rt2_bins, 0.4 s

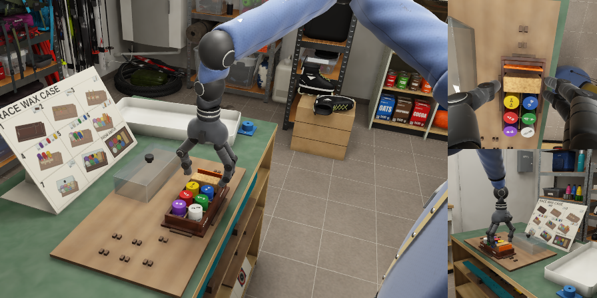R 698 -95 88, 0 -1 -100, -94 -34 0, 85, tips 0 -55 176, 15 53 178, -15 53 178. Camera 146 590 687, 51 -70 -51, -79 -61 6

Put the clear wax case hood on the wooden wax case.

0 128 128 138 128 128 128 111 128 128 128 128 128 128 128 128 128
